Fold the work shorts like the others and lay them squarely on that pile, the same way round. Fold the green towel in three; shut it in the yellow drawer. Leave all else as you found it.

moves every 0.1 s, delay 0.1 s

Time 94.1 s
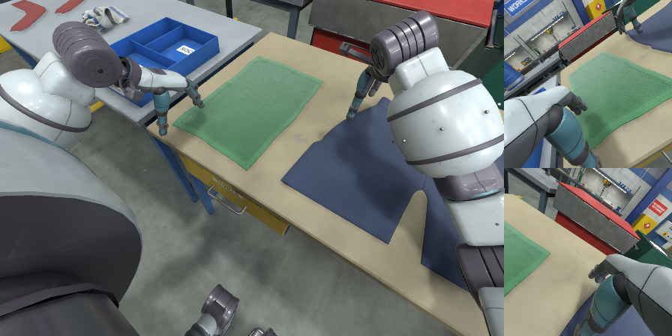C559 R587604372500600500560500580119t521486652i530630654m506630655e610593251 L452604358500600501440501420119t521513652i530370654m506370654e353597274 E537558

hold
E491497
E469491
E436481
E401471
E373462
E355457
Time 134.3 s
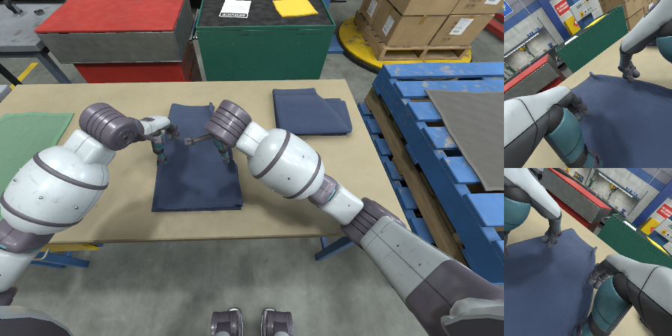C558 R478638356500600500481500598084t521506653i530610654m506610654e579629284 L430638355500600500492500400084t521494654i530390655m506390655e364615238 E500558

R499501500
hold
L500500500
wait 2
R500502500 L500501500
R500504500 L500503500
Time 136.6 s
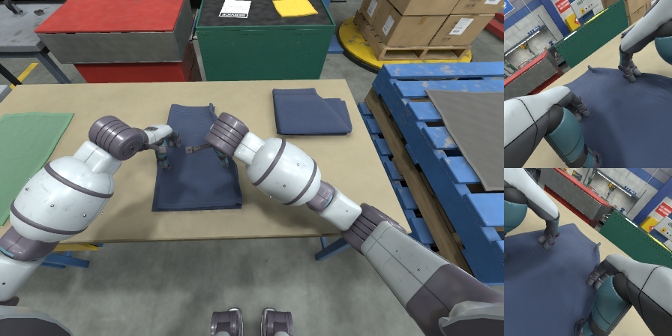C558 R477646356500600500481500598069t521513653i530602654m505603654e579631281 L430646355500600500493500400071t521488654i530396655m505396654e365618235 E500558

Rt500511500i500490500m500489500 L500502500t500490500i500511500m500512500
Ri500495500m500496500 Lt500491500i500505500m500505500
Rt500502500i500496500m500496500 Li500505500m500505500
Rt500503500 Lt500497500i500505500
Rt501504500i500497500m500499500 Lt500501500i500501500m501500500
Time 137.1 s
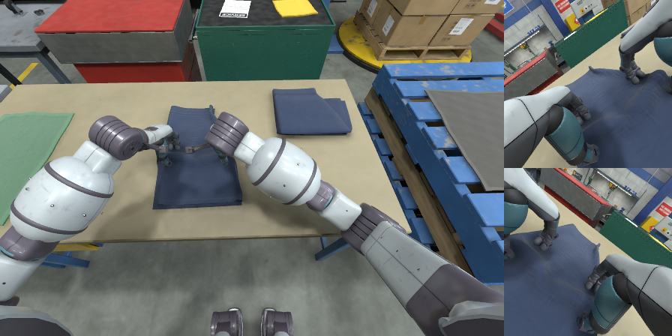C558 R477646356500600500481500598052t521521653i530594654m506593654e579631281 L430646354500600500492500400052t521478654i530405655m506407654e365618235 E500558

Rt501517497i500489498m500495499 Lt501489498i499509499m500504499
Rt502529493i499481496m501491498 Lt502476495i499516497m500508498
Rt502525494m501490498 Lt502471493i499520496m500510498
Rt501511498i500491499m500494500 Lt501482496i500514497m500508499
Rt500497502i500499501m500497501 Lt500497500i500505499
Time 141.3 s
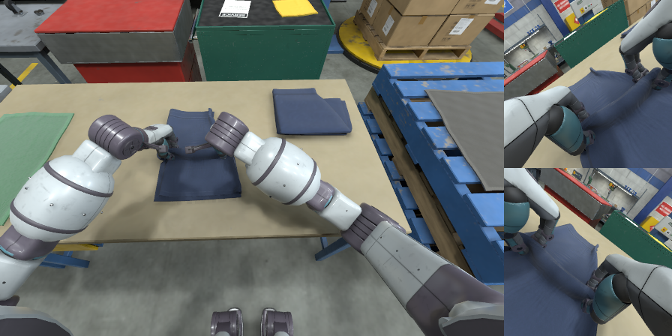C558 R477645356500600500481500598004t523547651i529571654m506572654e579631281 L430645354500600500492500400004t523452651i529427654m506428654e365617235 E500558

R500479500t502526489 L500479500t502475490
R500474500i500480492m501490496 L500473500i500521491
R501473500 L500473500t502474489m500510495
R500472500t503527489i501480492 L499471500i500522491m500511495
R500472501e495490514 L500472500
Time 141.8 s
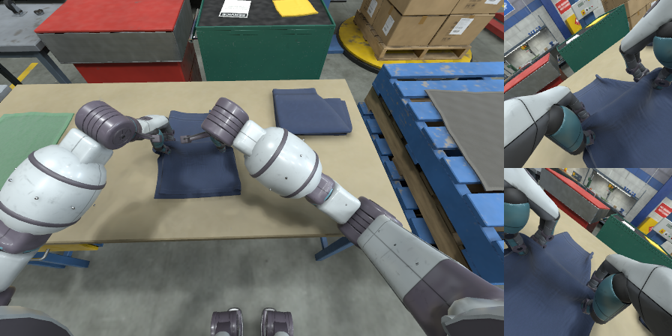C558 R477633356500600500481500598003t522547651i528571654m506571654e577628285 L430633354500600500493500400003t524452651i530427654m506429654e363614240 E500558

R500472500e495490515 L499472500
R501472500t502528489e495490514 L500472500
R500473500e493491513 L500473500
R500475500m500490495e494491512 L500475500
R500481500t502528488i499479491m500489495e498490512 L500482500
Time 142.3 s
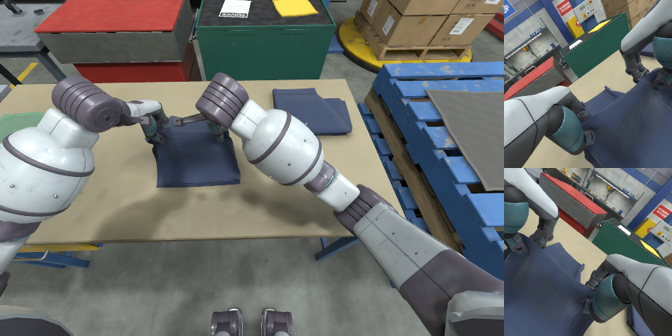C558 R477619356500600500481500598003t523547652i530571654m506571654e574624292 L430619354500600500493500400003t524452651i531427654m506429654e362611246 E500558

R500489500e503490511 L500488500
R500495500e504493508 L500494500
hold
hold
R500499500
hold
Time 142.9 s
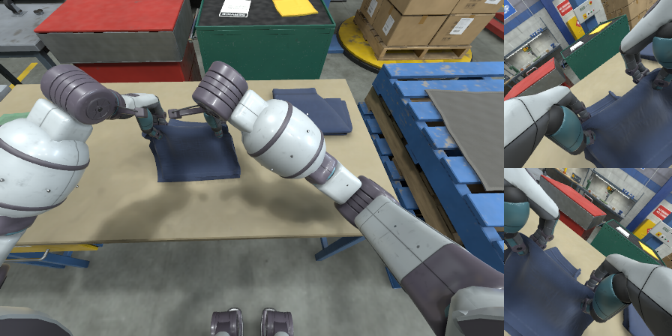C558 R477616355500600500481500598003t523547652i531571654m506571654e575621295 L430616354500600500493500400003t524452651i531427654m506429654e362609247 E500558

hold
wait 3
R500499500 L500499500
R500498500 L500498500
R500495500 L499495500
R500493500501500500500 L499493499501500500500
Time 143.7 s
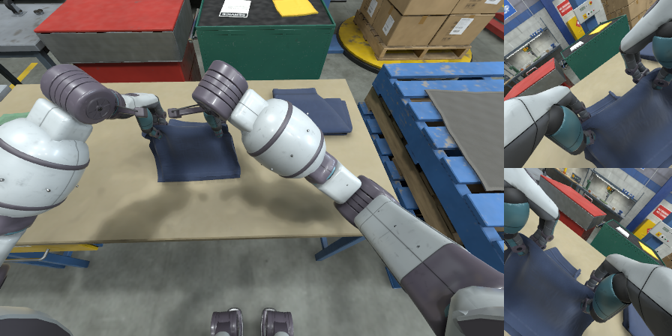C558 R477615355500600500481500598003t523547652i531571654m506571654e575620295 L430616354500600500493500400003t524452651i531427654m506429654e362609248 E500558

R499489500e501492507 L499489499
R499487500e504487512 L500487499
R500482500501500500500e506481517 L499482500501500500500
R500482500e504484515 L499481500
R500477500501500500500e499486513 L500477501501501500500
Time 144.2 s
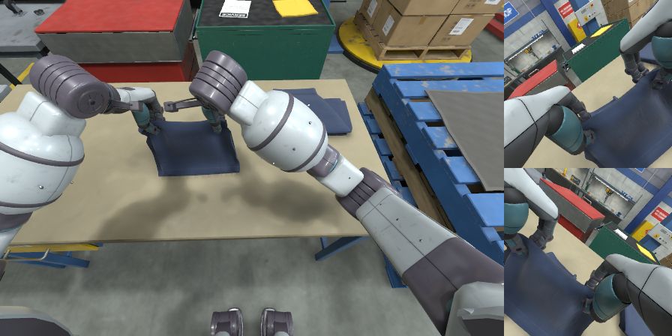C558 R477609356500600501481499598003t523547652i531571654m506571654e576614301 L430609354500600501493501400003t524452651i531427654m506429654e361607250 E500558

R500475500501500500500 L500475501501501501500
R501473501 L501473501501500501500
R502472502502500500500e502480517 L502472502502500500500
R505471504e510472520 L505471503
R508471505502500500500e511473518 L508472505502500500500
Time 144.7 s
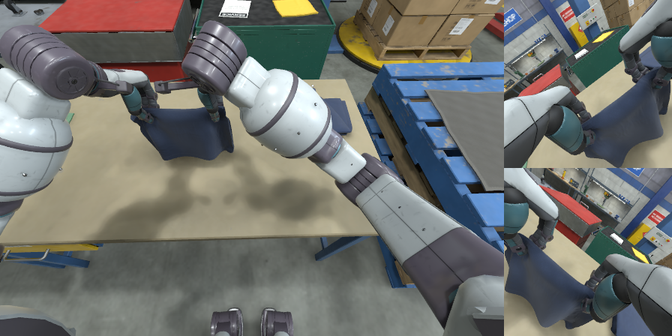C558 R477596356500600504481496598003t523547652i531571654m506571654e577606309 L430596355500600504492504400003t524452651i531427654m506429654e361603257 E500558

R512473507501500500500 L512472507
R515476509502500500500 L514475509502500500500
R519477512 L518476512502500500500
R522479513502500500500 L522480513502500500500
R526482515502500500500 L526482515502500500500
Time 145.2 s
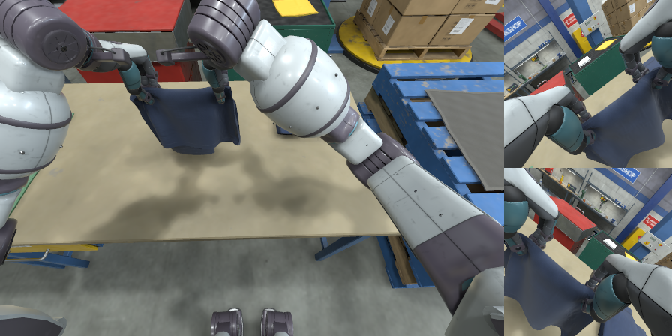C558 R484584361500600507481493598003t523547652i531571654m506571654e582598313 L437584360500600507492507401003t524452651i531427654m506429654e367601272 E500558

R529484517502500500500 L529484517502500500500
R531487519502500500500 L531487519502500501500
R532489520502500500500 L532489520503500501500
R533491521502500500500e529493494 L533491521503500500500
R534492522503500500500e529493493 L534492522
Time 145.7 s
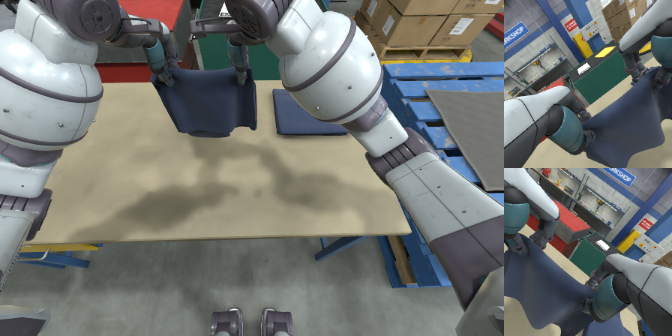C558 R499577370500599510481490598003t523547652i531571654m506571654e593594311 L452577369499599511493511401003t524452651i531427654m506429654e380599288 E500558

R536494523e529494492 L535493522502500500500
R536496523502500501500e527496491 L536495523503501500500
R535495524502500501500e525496490 L535495523
R534496524502500500500e523495490 L534496524502500500500
R533497524502500500500 L533496524502500500500
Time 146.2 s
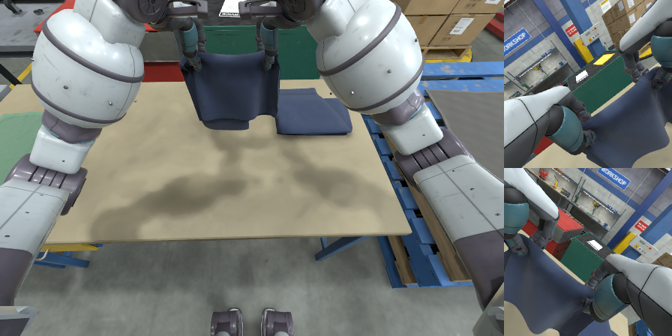C558 R517574382499599514481487597003t523547652i531571654m506571654e606591307 L469574380500599513492513401003t524452651i531427654m506429654e395597302 E500558

R533499524502500500500 L532498524503500500500
R532498524502501500500 L531498524
R531498524502501500500 L531498524
R530498524503500500500 L530499524502500500500
R530500525 L529499524503500500500
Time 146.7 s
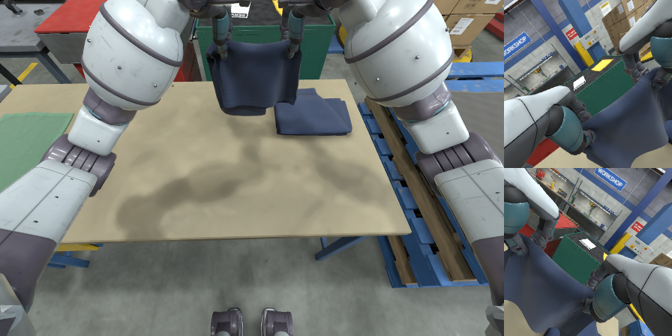C558 R533573394500599516482484597003t523547652i531571654m506571654e614589303 L486573393499599516492516402003t524452651i531427654m506429654e409594311 E500558

R529500525502500500500 L529499524
R528500525e505502496 L529500524502500499500
R528500524502500500500 L527501525502500499500
R527502524502500500500 L526501525503500500500
R527500525503500500500 L526500525
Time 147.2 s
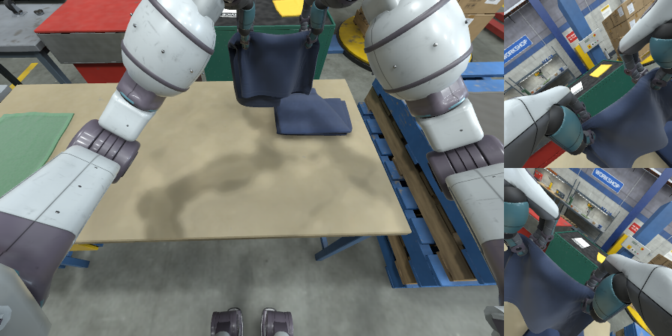C558 R547573407500598519481482597003t523547652i531571654m506571654e618588301 L500573406499598519492518402003t524452651i531427654m506429654e422591318 E500558

R526501525 L527500524
R526501525 L526502524502500499500e521490510
R525501525502500500500 L525502525
R525502525 L524502526502500500500
R524503525502500500500 L524502525502500500500
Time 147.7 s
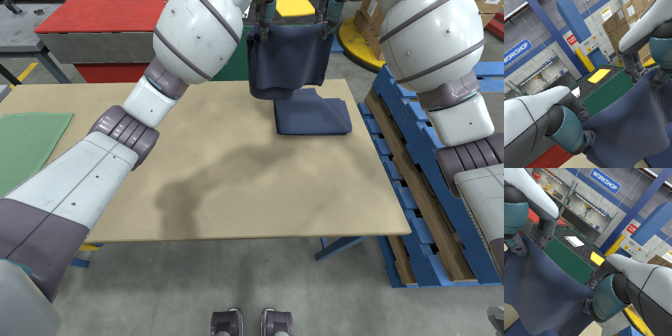C558 R560574420499598521481479596003t523547652i531571654m506571654e620586302 L513574418499598521492521402003t524452651i531428654m506430654e434585323 E500558

R524502524502501500500 L524502524
R523502524 L523503524502500499500
R522502523502500500500 L522502524502500499500
R521503522 L521502523
R520503521502500500500 L519503521502500500500
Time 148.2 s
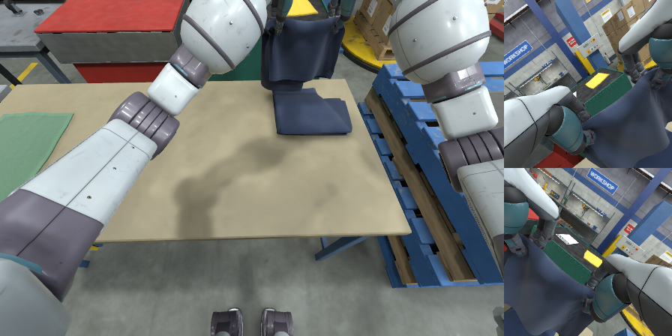C558 R572575432499597523481478596003t523547652i531571654m506571654e619583304 L525575431499597523492522403003t524452651i531428654m506430654e447580326 E500558

R519501521 L518502520
R517502518502500500500 L517502518502500500500
R515502517 L515502517
R514502515t502528488 L513502515502500499500
R513500513 L511501514e510490503
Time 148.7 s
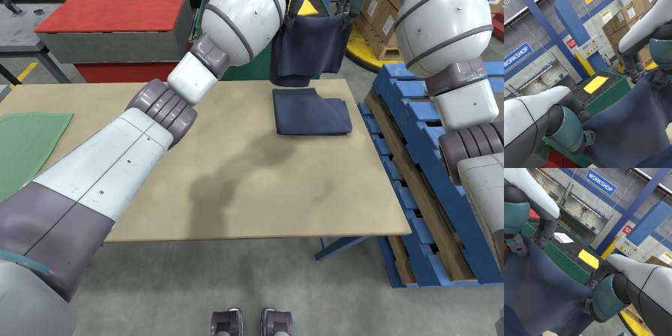C558 R581577442499597524481476595003t523547652i531571654m506571654e617580306 L534577440499597524492524403003t524452651i531428654m506430654e457575328 E500558

R510501511 L510501511e507489503
R508501509 L508500509e504487504
R506501507501500500500 L507501507e501489503
R505501505 L505501506501500500500e500491503
R503500504 L503499504e500494502
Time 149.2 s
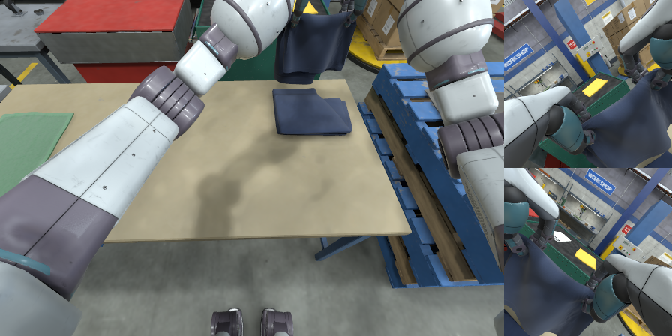C558 R586578447499597525481475595003t523547652i531571654m506571654e616578308 L539578446499597525493525403003t524452651i531428654m506430654e459569330 E500558

R502498502501501500500
L500500500
hold
hold
hold
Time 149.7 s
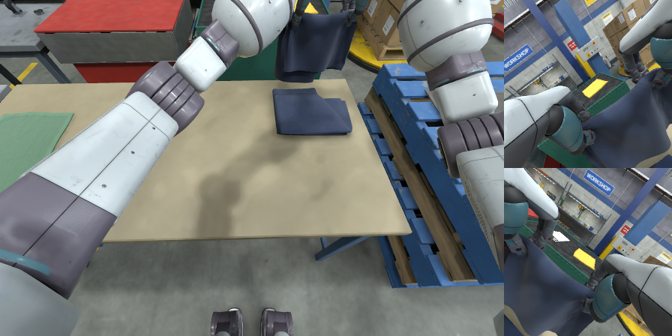C558 R587577448499597526482475595003t523547652i531571654m506571654e616578308 L539578447499597526493526404003t524452651i531428654m506430654e459568330 E500558

hold
hold
hold
hold
hold
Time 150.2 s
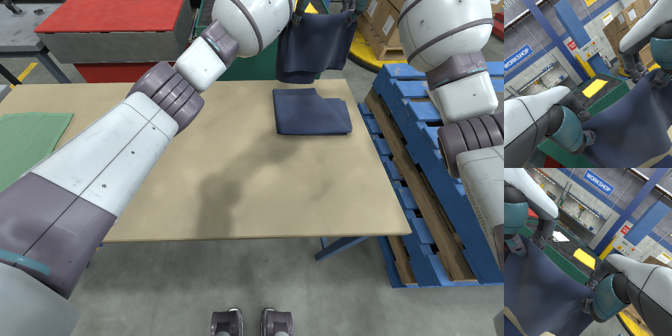C558 R587577448499597526482475595003t523547652i531571654m506571654e616578308 L539578447499597526493526404003t524452651i531428654m506430654e459568330 E500558

hold
hold
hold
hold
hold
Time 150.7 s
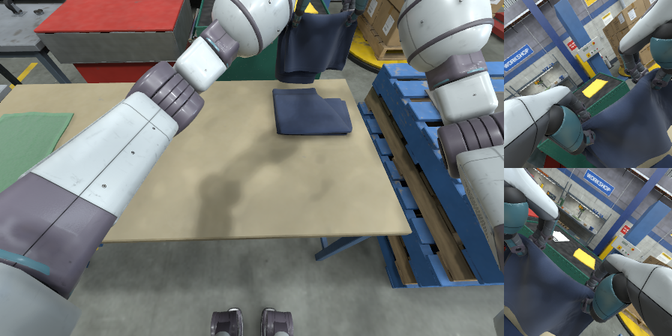C558 R587577448499597526482475595003t523547652i531571654m506571654e616578308 L539578447499597526493526404003t524452651i531428654m506430654e459568330 E500558

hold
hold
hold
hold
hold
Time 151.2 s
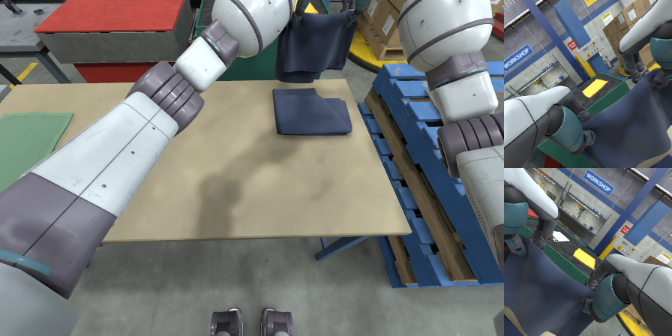C558 R587577448499597526482475595003t523547652i531571654m506571654e616578308 L539578447499597526493526404003t524452651i531428654m506430654e459568330 E500558

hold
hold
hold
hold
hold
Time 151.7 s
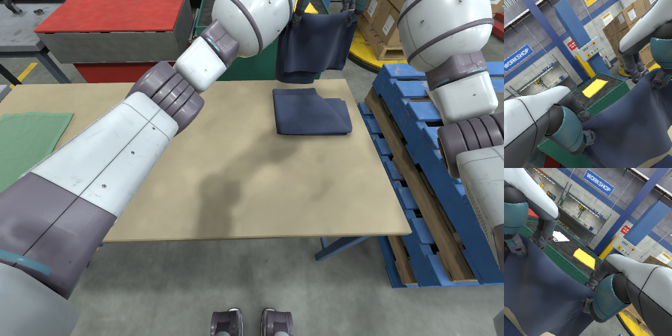C558 R587577448499597526482475595003t523547652i531571654m506571654e616578308 L539578447499597526493526404003t524452651i531428654m506430654e459568330 E500558

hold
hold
R500500500
R500501501 L500500501
R500503503 L500503503
R499505504 L500505504
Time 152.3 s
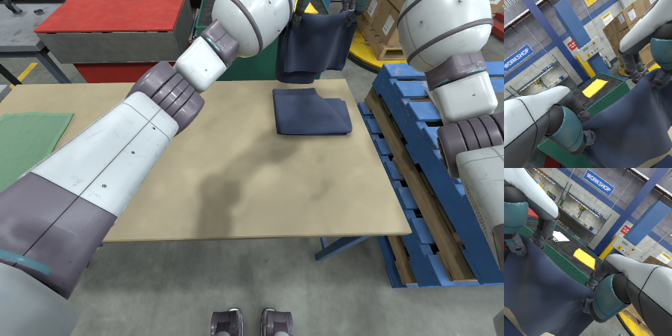C558 R586578448499597526482475595003t523547652i531571654m506571654e616578308 L539578447499597526493526404003t524452651i531428654m506430654e460568330 E500558

R499508506501500500500 L500508505
R500510506 L500509506501500500500
R500512506 L499512506
R500513505502500500500 L500513505502500500500
R500515502 L500514502
